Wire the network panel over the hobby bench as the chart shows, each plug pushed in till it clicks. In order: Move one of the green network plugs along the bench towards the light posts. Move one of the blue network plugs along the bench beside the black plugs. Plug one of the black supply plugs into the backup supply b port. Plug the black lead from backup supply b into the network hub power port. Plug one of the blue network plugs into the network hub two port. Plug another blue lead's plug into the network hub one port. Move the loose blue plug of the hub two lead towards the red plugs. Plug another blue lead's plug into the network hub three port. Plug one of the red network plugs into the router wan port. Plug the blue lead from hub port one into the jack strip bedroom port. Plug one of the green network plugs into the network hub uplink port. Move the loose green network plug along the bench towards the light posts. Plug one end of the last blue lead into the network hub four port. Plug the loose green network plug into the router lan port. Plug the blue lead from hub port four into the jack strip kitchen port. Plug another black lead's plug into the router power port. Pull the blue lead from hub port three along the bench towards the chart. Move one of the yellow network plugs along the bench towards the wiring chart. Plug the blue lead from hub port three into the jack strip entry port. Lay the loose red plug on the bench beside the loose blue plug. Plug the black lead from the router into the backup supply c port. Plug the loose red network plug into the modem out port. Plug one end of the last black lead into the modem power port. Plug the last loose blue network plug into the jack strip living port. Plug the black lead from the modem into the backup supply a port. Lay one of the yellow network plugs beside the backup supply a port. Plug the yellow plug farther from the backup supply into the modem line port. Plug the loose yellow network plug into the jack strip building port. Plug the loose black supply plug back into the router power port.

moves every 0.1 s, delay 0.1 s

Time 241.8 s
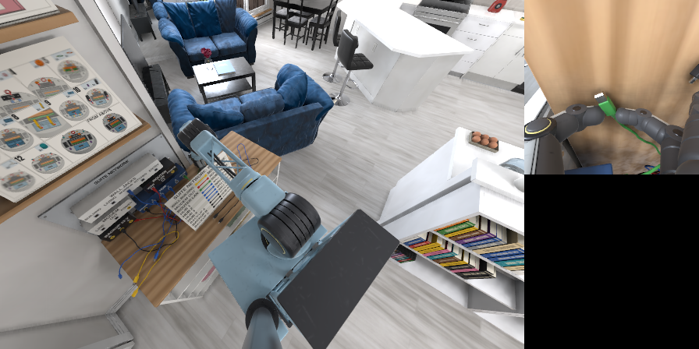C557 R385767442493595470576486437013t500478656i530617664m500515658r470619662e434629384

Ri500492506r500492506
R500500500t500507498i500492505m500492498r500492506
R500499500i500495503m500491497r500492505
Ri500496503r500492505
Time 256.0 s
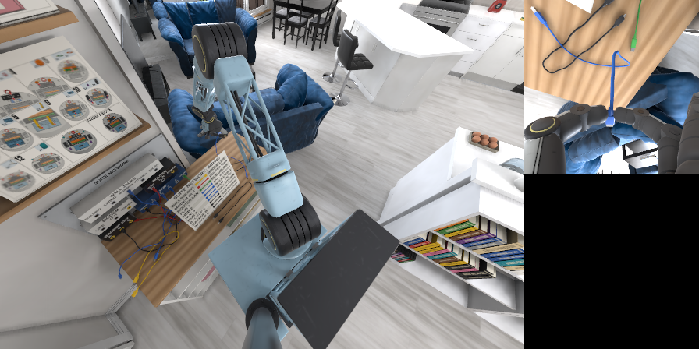C557 R426705462501596527401498510007t500483658i530621660m500513661r470623659e474551385

R472513476501463500500
R471515472501464500500e509508510
R470518468501466500500e505510509
R467521463501469501500e498512507
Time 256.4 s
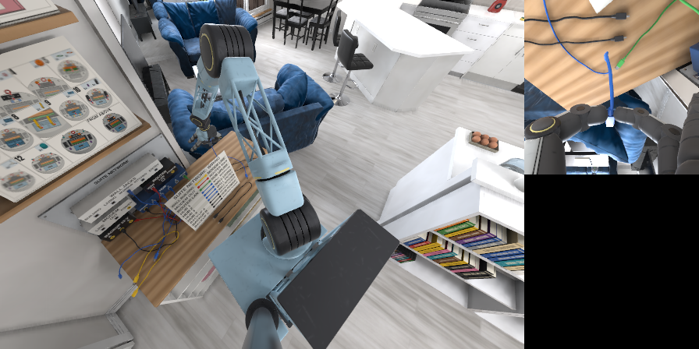C557 R413711451487596526410500456007t500483658i530621660m500513661r470623659e477554388

R465523458501472502500e490512504
R463525456501476502500e479513499
R464527455500481502500e469514494
R465527457500488502500e462513488
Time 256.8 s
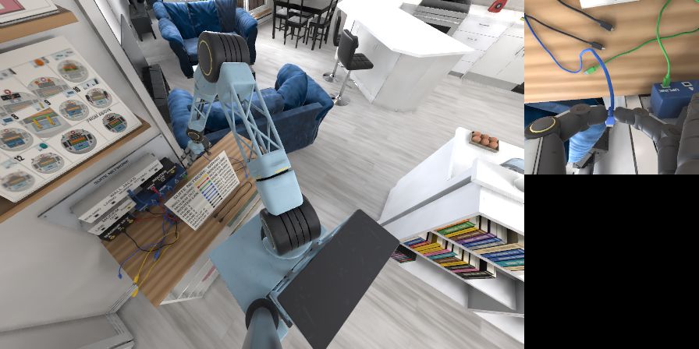C557 R397722432476595520434499424007t500483658i530621660m500513661r470623659e467560387

R467526458500492502500
R471524462500495502500
R476521468
R479519471500499501500
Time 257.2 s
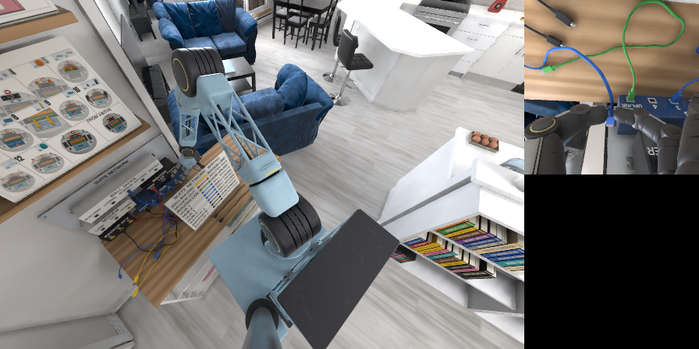C557 R383733415472594517444498417007t500483658i530621660m500513661r470623659e447565377

R479519473500500501500
R480520474501501501500e453514459
R480522474502502501500e454517458
R481523477502502501500e459520460
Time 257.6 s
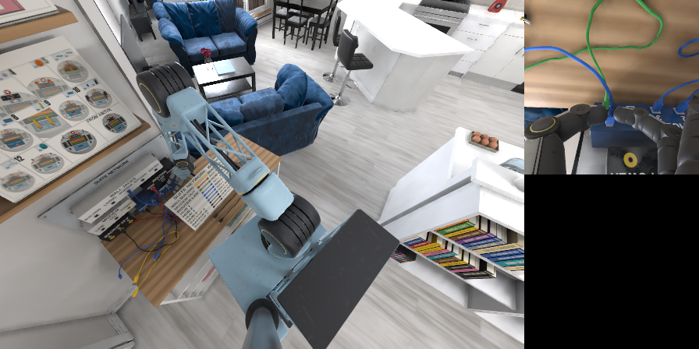C557 R375742403470594517443497418007t500483658i530621660m500513661r470623659e429571362

R483525481502502501500e461524461
R487521488503501501500e469522467
R492514494e479516476
R498508498e488510486
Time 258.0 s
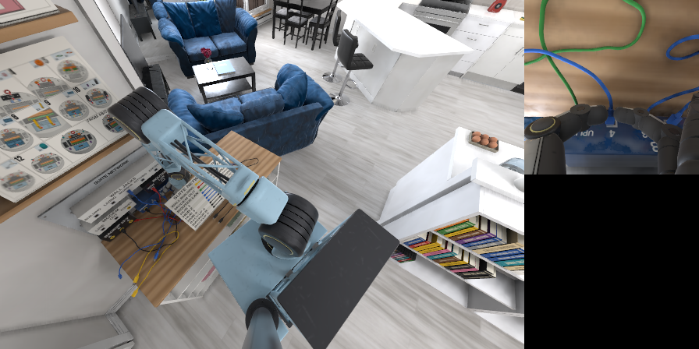C557 R368751397469593521441499419007t500483658i530621660m500513661r470623659e417580349

Re495504494
R500500500501500500500e498501497
hold
hold
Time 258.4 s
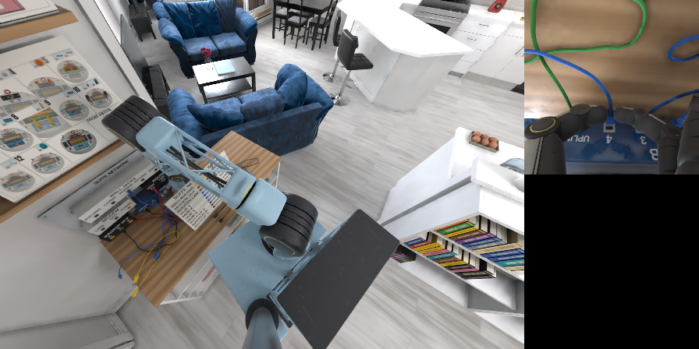C557 R367752396469593521442499419007t500483658i530621660m500513661r470623659e415581348

hold
hold
R500500500
hold
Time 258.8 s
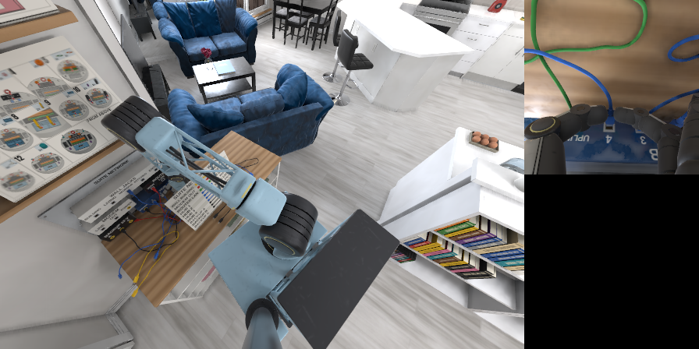C557 R367752396469593522442499419007t500483658i530621660m500513661r470623659e415581347

hold
hold
hold
R500500501500500501500
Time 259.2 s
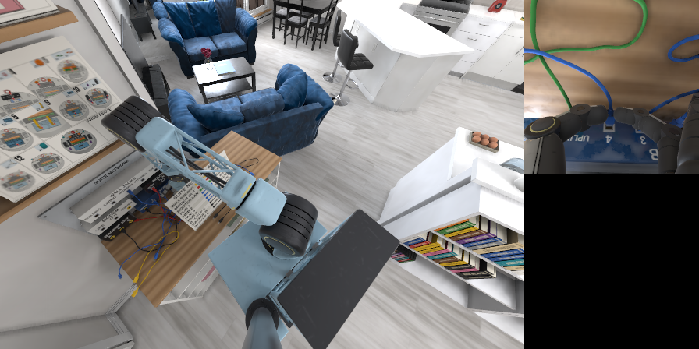C557 R367752396469593522442499419007t500483658i530621660m500513661r470623659e415581348

R498501502500500502500
R497502503500500502500
R497502504501500502500
R497501503501500502500
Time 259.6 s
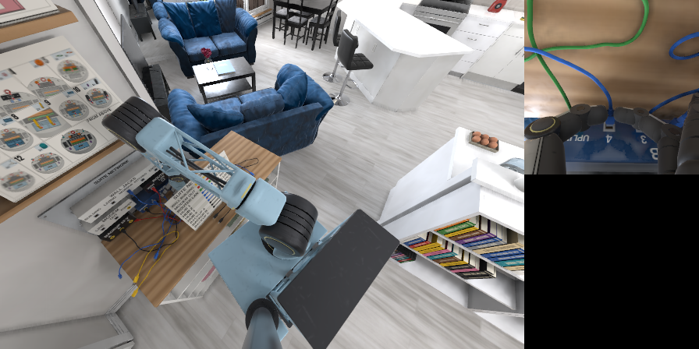C557 R366753397467592522442498419007t500483658i530621660m500513661r470623659e414582347

R496501502502500502500
R496501502502500502500
R497501503501499502500
R497501504500497503500
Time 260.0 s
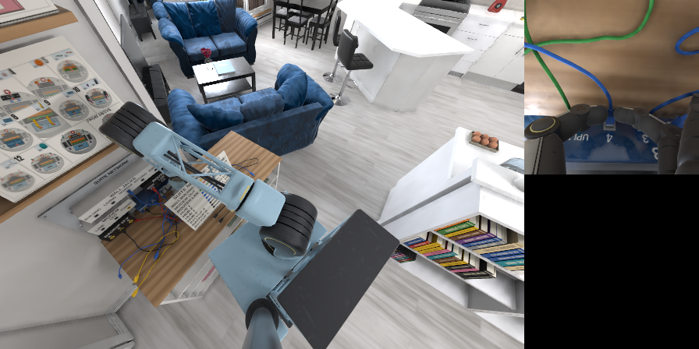C557 R365754399464590523442498419007t500483658i530621660m500513661r470623659e413584345

R497501504499496504500
R496501503499496504500
R495500502499497503500
R495500503
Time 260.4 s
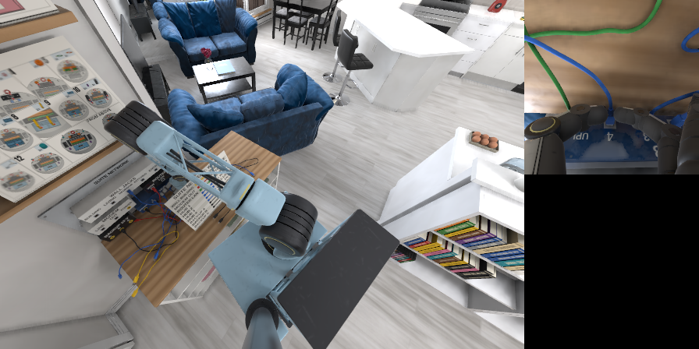C557 R363754400459589520447495416007t500483658i530621660m500513661r470623659e414585349

R494500504
R493500503
R493500503
Ri500506495r500505495
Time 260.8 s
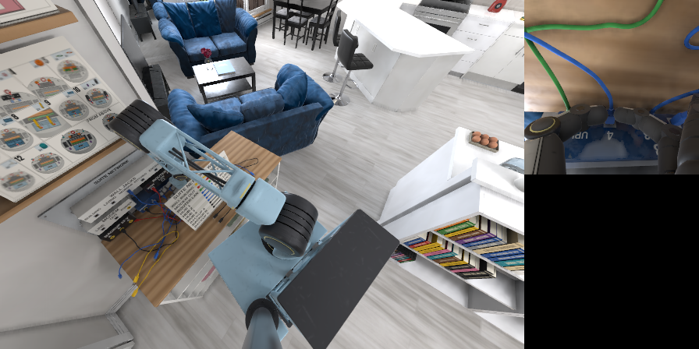C557 R362754401458589520447494415007t500482658i530621660m500513660r470623659e415585351

R495500502500500500500
hold
Ri500504496
hold
